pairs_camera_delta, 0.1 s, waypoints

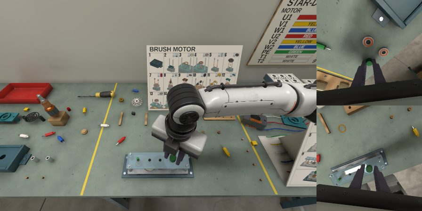R 49 170 449, 0 67 74, 87 37 -33, 31. L -762 236 472, -26 82 51, 71 52 -47, 21. Base. Head 0 48. Camera 530, 0 -67 -74

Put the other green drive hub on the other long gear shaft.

R: position x=+0 y=+0 z=+0 rotation rx=+0.5 ry=+0.6 rz=+0.5 grip=-1 | L: position x=+0 y=+0 z=+0 grip=-20 | head pan=-0.5 tilt=-0.3
